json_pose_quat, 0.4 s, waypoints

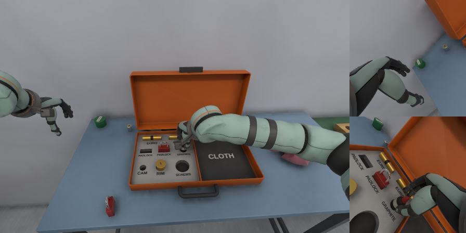R 543 -65 60, 4 4 -100, 96 26 5, 32, tips 12 17 105, 17 62 105, 3 62 105. L 550 301 160, 6 0 -100, -100 1 -6, 60, tips 13 -3 105, 18 -76 106, 3 -76 106. Base. Camera 165 -5 494, 77 -6 -64, -6 -100 1
{"right": {"position": [0.543, -0.065, 0.060], "rotation": [0.006, 0.607, 0.794, 0.028], "gripper": 0.032, "thumb": [0.012, 0.017, 0.105], "index": [0.017, 0.062, 0.105], "middle": [0.003, 0.062, 0.105]}, "left": {"position": [0.550, 0.301, 0.160], "rotation": [0.019, -0.705, 0.709, -0.021], "gripper": 0.060, "thumb": [0.013, -0.003, 0.105], "index": [0.018, -0.076, 0.106], "middle": [0.003, -0.076, 0.106]}, "base": [0.000, 0.000, 0.000]}

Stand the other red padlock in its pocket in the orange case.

{"right": {"position": [0.523, -0.064, 0.111], "rotation": [0.005, 0.569, 0.822, 0.028], "gripper": 0.034, "thumb": [0.012, 0.016, 0.105], "index": [0.017, 0.063, 0.105]}}
